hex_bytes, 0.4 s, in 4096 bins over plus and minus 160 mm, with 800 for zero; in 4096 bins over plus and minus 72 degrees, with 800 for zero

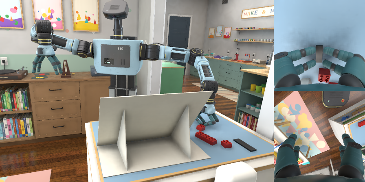R -465 187 993, 0 100 0, 98 0 -17, 112, tips 19 -66 131, 19 66 131, -19 66 131, -19 -66 131. L 383 456 950, 0 100 0, 70 0 -71, 15, tips 19 16 109, 19 -16 109, -19 -16 109, -19 15 109. Base. Camera 460, 1 27 96, 100 -3 0

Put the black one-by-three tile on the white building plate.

800800800800800800000800800800800800800800800800800800800800800800800800800FA68007BE8008008438008008278008007D9800800800800
